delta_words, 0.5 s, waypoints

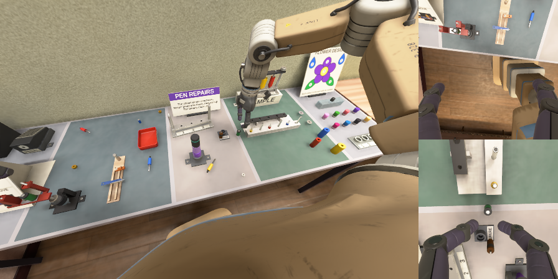R 141 443 422, 0 100 -1, 16 -1 -99, 28, tips 0 -22 146, 0 22 146. L -377 191 53, 0 100 0, 92 0 38, 126, tips 0 75 146, 0 -74 147. Base. Camera 1356, 0 81 59, 100 0 0

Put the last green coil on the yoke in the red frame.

R down 63 away 1 tipaway 0 close 1t500500500i500500500 L right 0 B500500500
